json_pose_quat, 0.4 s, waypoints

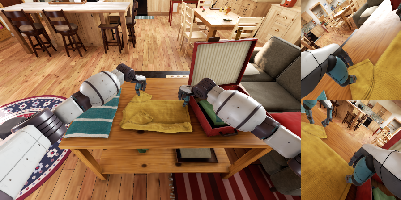R 807 -221 827, 6 2 -100, 98 20 6, 37, tips 21 29 154, 30 86 155, 6 87 154. L 913 70 827, 2 0 -100, -90 45 -2, 38, tips 21 -29 153, 30 -87 154, 6 -88 154. Base. Head 0 45. Camera 196 0 1449, 71 0 -71, 0 -100 0
{"right": {"position": [0.807, -0.221, 0.827], "rotation": [0.018, 0.633, 0.773, 0.026], "gripper": 0.037, "thumb": [0.021, 0.029, 0.154], "index": [0.030, 0.086, 0.155], "middle": [0.006, 0.087, 0.154]}, "left": {"position": [0.913, 0.070, 0.827], "rotation": [0.006, -0.527, 0.850, -0.006], "gripper": 0.038, "thumb": [0.021, -0.029, 0.153], "index": [0.030, -0.087, 0.154], "middle": [0.006, -0.088, 0.154]}, "base": [0.000, 0.000, 0.000], "head": [-0.002, 0.785]}

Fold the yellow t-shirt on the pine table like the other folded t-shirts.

{"right": {"position": [0.817, -0.222, 0.817], "rotation": [0.004, 0.636, 0.772, 0.009], "middle": [0.006, 0.087, 0.155]}, "left": {"position": [0.912, 0.069, 0.819], "rotation": [0.007, -0.527, 0.850, -0.006], "thumb": [0.022, -0.028, 0.153], "index": [0.030, -0.087, 0.155]}}
